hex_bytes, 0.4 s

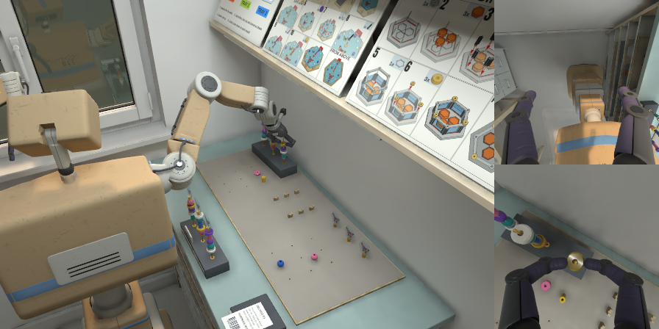R 106 857 1416, 31 86 41, 80 0 -60, 22, tips 0 -21 130, 0 18 131. L -733 681 1149, 0 100 0, 91 0 42, 126, tips 0 75 146, 0 -74 147. Base. Camera 1001, -3 56 83, 100 5 0

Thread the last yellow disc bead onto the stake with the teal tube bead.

7E47FE826800800800D78800800800800800800800800800800800800000800800800800800800800800800
